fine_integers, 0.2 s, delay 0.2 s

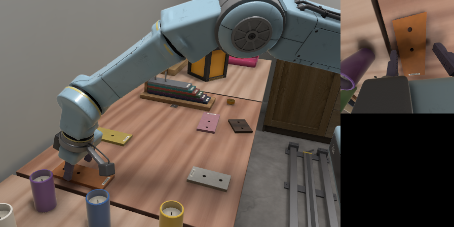R 737 220 28, 28 1 -96, -1 -100 -1, 68. Base. Camera 359 673 459, 28 -85 -44, -94 -34 5
73675,21972,2798,-31020,136,-4414,6779,0,0,0

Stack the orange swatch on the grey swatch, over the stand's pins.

73932,21975,2014,-31104,118,-4443,6838,0,12,0
